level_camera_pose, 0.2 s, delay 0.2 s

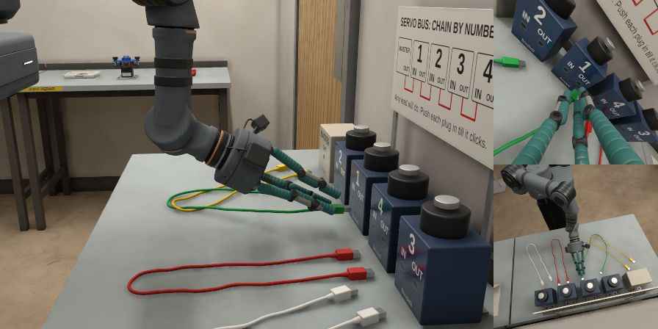R 139 335 828, 88 46 6, 46 -89 3, 19. Base. Camera 1195, 0 31 95, 100 1 0
R535584457588546506546411503019 B500500500

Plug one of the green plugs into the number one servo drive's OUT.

R538584458588547507547412503000
